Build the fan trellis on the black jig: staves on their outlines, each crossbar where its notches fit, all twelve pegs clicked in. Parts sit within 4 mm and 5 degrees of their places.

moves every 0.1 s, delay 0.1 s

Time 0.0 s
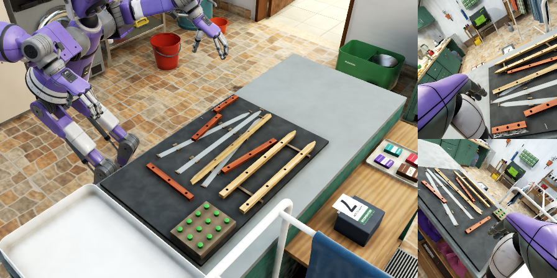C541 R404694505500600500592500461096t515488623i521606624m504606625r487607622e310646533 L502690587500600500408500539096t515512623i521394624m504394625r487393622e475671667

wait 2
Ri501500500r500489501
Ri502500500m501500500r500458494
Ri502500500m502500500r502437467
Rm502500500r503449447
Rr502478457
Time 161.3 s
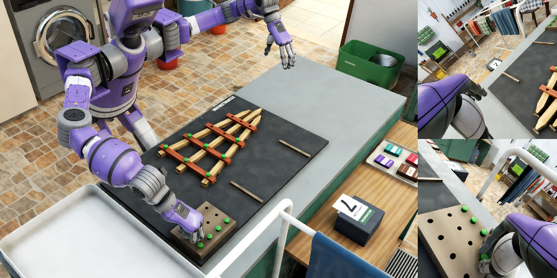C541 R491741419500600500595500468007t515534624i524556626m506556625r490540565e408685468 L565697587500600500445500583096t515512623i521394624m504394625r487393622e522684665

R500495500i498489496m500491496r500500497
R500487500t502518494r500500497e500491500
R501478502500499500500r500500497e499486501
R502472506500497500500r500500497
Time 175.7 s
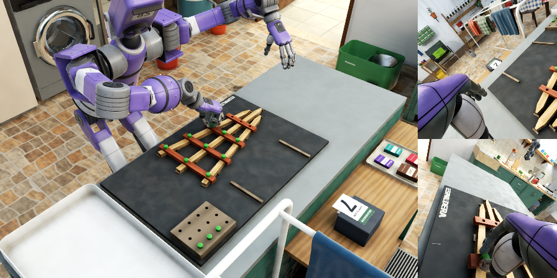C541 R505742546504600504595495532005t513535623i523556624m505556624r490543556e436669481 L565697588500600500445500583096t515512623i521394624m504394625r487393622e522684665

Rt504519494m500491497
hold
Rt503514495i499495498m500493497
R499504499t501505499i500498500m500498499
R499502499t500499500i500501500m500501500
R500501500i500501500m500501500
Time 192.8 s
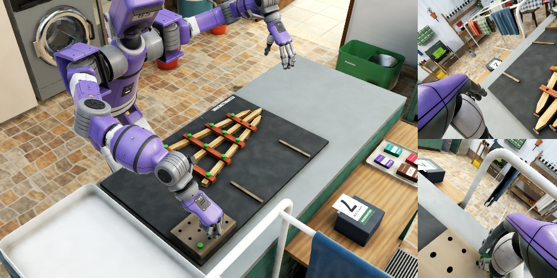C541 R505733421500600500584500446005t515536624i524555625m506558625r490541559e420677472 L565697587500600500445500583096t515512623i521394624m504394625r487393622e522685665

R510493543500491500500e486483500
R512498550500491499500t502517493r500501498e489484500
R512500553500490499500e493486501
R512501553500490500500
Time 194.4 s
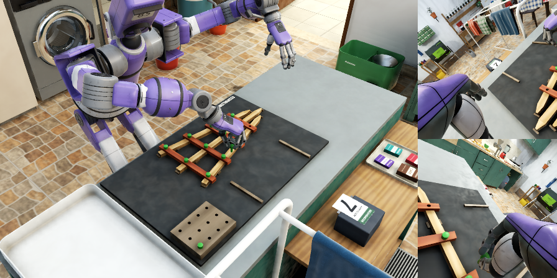C541 R523730509503600501600497502004t515537623i524554625m506558625r490543556e432661482 L565697587500600500445500583096t515512623i521394624m504394625r487393622e522684665

R511500549501491500500e522496515
R510500546501491500500e523496517
R510500542500492499500
R509500540500493499500
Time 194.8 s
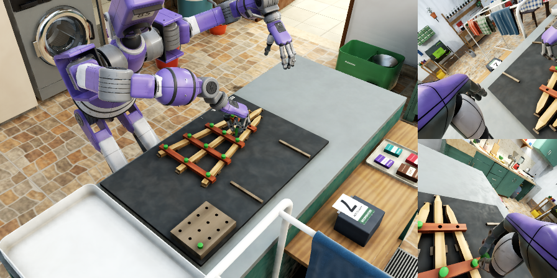C541 R528730529503600502599497515004t515537623i524554625m506558625r490543556e442660489 L565697587500600500445500583096t515512623i521394624m504394625r487393622e522684665

R509500536501493500500
R508500533501493500500
R507500530500494499500e515501514
R506501527500495499500e513499514
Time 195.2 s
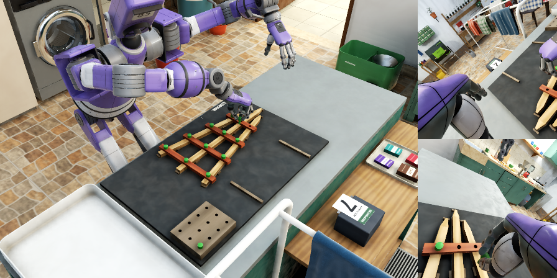C541 R531730543503600503597496524004t515537623i524554625m506558625r490543556e447661493 L565697587500600500445500583096t515512623i521394624m504394625r487393622e522684665

R505504523501496499500e512501512
R504508517501496499500
R503512510500497500500
R501513505500498500500
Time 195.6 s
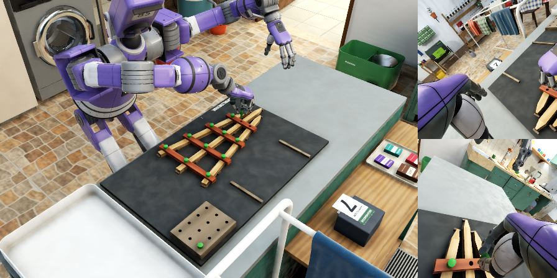C541 R533732553504600503595495531004t515537623i524554625m506558625r490543556e453662499 L565697587500600500445500583096t515512623i521394624m504394625r487393622e522684665

R500509502
R500504501
hold
hold
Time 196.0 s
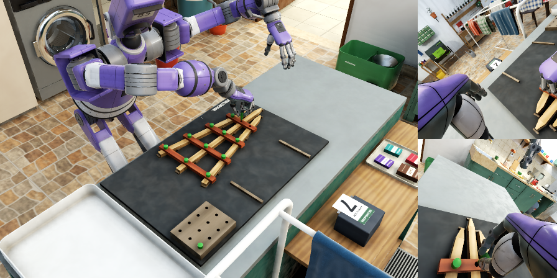C541 R533736554504600503595495532004t515537623i524554625m506558625r490543556e454664499 L565697587500600500445500583096t515512623i521394624m504394625r487393622e522684665

hold
R500502499
R500504499501500501500
R500506500
R500507500
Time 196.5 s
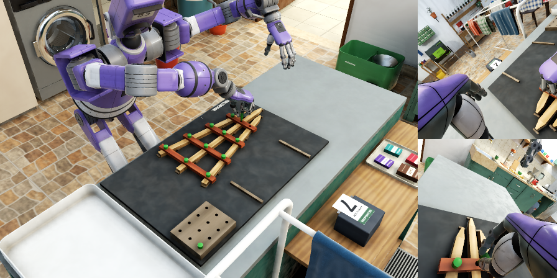C541 R533737554503600504595496532004t515537623i524554625m506558625r490543556e454665499 L565697587500600500445500583096t515512623i521394624m504394625r487393622e522684665

R500508500
R500508500
R500510500
R500512500
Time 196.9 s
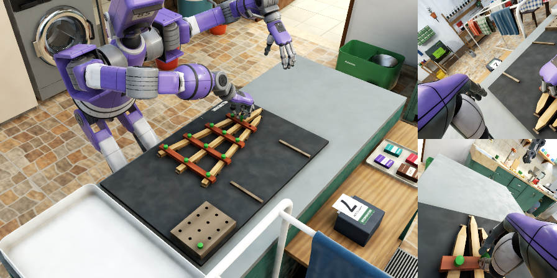C541 R533739554503600504595495532004t515537623i524554625m506558624r490543556e455667499 L565697587500600500445500583096t515512623i521394624m504394625r487393622e522684665

R500512500
R500513500
R500512499
Rt502517494i497492497m499492497
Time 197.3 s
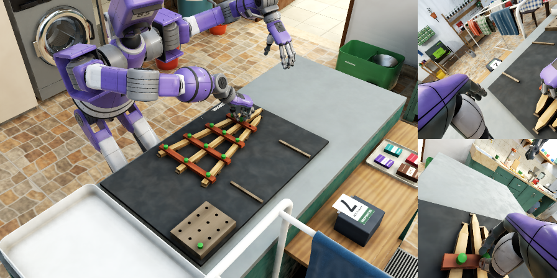C541 R533742554504600504595495532004t515536623i524553624m506558624r490543556e455668498 L565697587500600500445500583096t515512623i521394624m504394625r487393622e522684665

hold
hold
R500505499t501509498i499495499m500496499
R500502499t501500500i501500500m501500500e500498501
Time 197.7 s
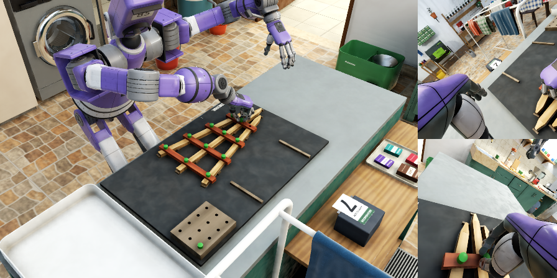C541 R533742554504600504595495532004t515537623i524554625m505558624r490543556e455668498 L565697588500600500445500583096t515512623i521394624m504394625r487393622e522684665

R501501499t500499500m501501500e500498501
Rt500498499i500501499m501502499e500498501
R500500499t500498500i500502500m500502500
R500498499t500498500i500503500m500503500
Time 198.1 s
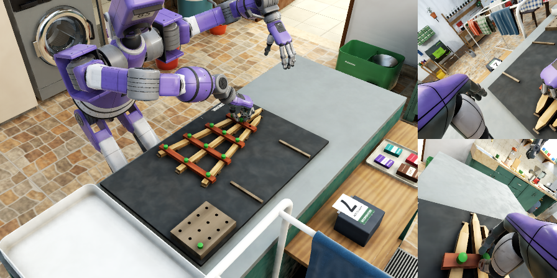C541 R533742554503600504595496532008t515534623i525555625m506560624r490543556e455667499 L565697587500600500445500583096t515512623i521394624m504394625r487393622e522684665

R500491499t500495500i501509500m500505500r500498504
R500485498t500496501i500510500m500505501r500499505
R498481492500502500500i499508500m500503501r500499505
R495481483500505500500i499503501r500499506
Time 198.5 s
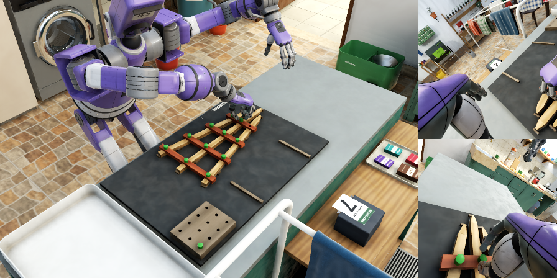C541 R533738553503600504595496531020t515529624i525565625m506565625r490542560e453665498 L565697587500600500445500583096t515512623i521394624m504394625r487393622e522684665

R492488471500507500500t500499500i499500500
R490496462500508501500r500499504e480494483
R488500453500510501500e476494481
R486500448499511500500e472495479
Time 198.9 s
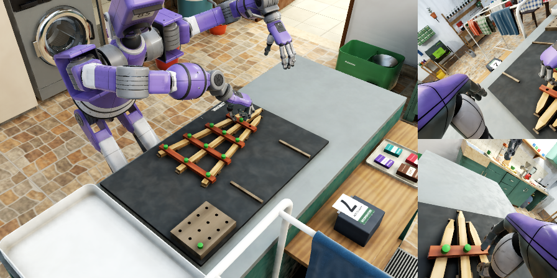C541 R530733540503600504598496521022t515528624i524566625m506565625r490540565e445661491 L565697587500600500445500583096t515512623i521394624m504394625r487393622e522685665

R485500447499511501500e472497480
R486500447500511501500e473501481
R486500446500511501500e473501483
R485501446499511501500e473500485
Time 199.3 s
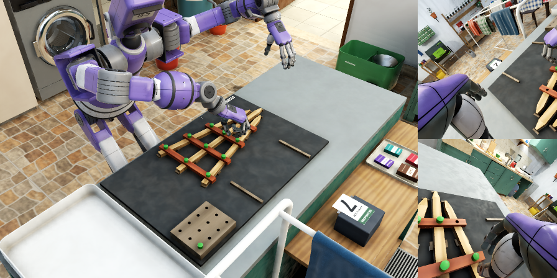C541 R524733517503600503600496505022t515528624i524566625m506565625r490540566e433661482 L565697587500600500445500583096t515512623i521394624m504394625r487393622e522685665

R486500446499511501500
R486500446499511501500
R486500445500511501500
R486500447500511500500e479504491
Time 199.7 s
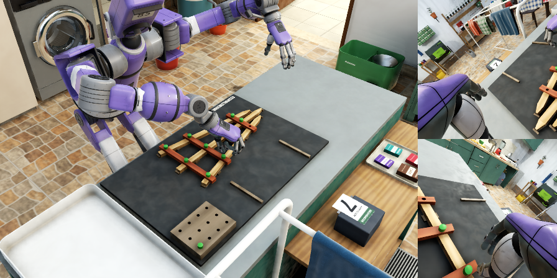C541 R518733494503600502599498488022t515528624i524566625m506565625r490540566e422663476 L565697587500600500445500583096t515512623i521394624m504394625r487393622e522684665

R486500446499512500500e482503493
R485500446499512501500e484504494
R485500445499511501500e487507494
R486500445500511501500e488507495
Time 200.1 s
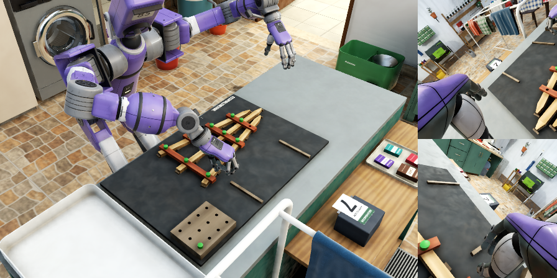C541 R513733471502600501596498472022t515528624i524566625m506565625r490540566e415665473 L565697588500600500445500583096t515512623i521394624m504394625r487393622e522685665

R486500447500511500500e491506496
R486500447499511500500
R486500448499511501500
R488500452499510501500
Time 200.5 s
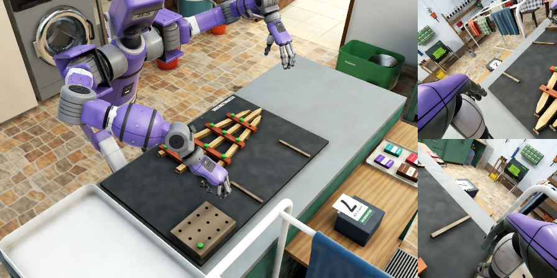C541 R507733448502600500590499457022t515528624i524566625m506565625r490540566e412669471 L565697587500600500445500583096t515512623i521394624m504394625r487393622e522684665

R489500456499509500500
R489500459500509500500
R489500461500508501500e507506501
R491500465499507501500
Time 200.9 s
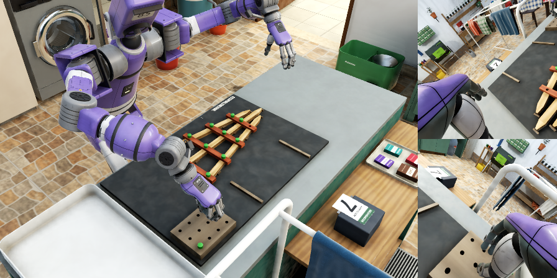C541 R502733429501600501583500445022t515528624i524566625m506565625r490540566e414673471 L565697587500600500445500583096t515512623i521394624m504394625r487393622e522685665

R493500469499507500500
R493501471499506500500
R494505477499505500500
R495511482500505500500
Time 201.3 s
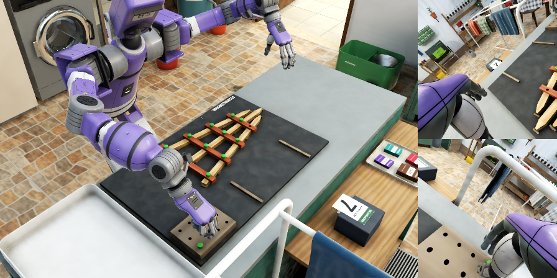C541 R499734416500600500578500438022t515528624i524566625m506565625r490540566e418677471 L565697587500600500445500583096t515512623i521394624m504394625r487393622e522685665

R498515490500504500500
R499515496
R500513499
R500509499
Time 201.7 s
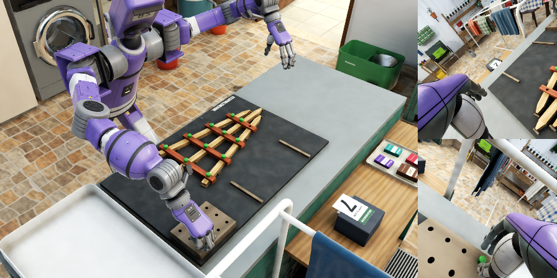C541 R498740412500600500575500434022t515528624i524566625m506565625r490540566e420681471 L565697587500600500445500583096t515512623i521394624m504394625r487393622e522685665

R500505500
R500502500
hold
hold
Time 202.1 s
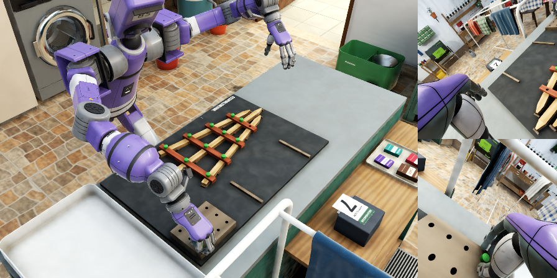C541 R498742412500600500575500434022t515528624i524566625m506565625r490540566e420682471 L565697587500600500445500583096t515512623i521394624m504394625r487393622e522685665

Rt500502500i500499500m500498500
Rt500504500i500497500m500495500
hold
Rt500504500i500497500m500495500
Rt500503500i500497500m500495500
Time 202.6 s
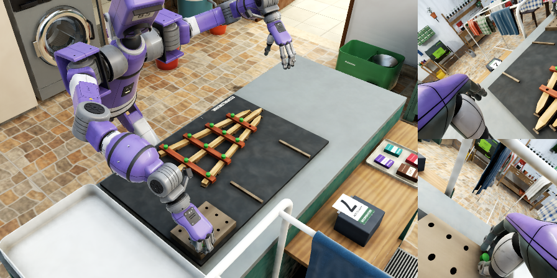C541 R498742412500600500575500434015t515532624i524563625m506560625r490540566e420682471 L565697587500600500445500583096t515512623i521394624m504394625r487393622e522685665

Rt500503500i500497500m500495500
Rt500504500i500497500m500495500
Rt500499500i500497501m501500500
Ri500496501
